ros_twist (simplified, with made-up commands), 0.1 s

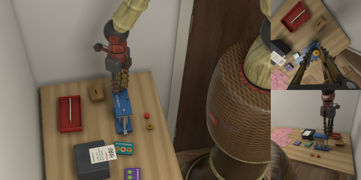R 486 -221 164, 0 1 -100, -73 -68 0, 32. Camera 749 713 1359, -21 -59 -78, -95 32 0

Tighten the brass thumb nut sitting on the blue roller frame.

twist: {linear: {x: 0.002, y: 0.004, z: -0.007}, angular: {x: 0.04, y: -0.03, z: -0.31}}
gripper: {position: 0.017}
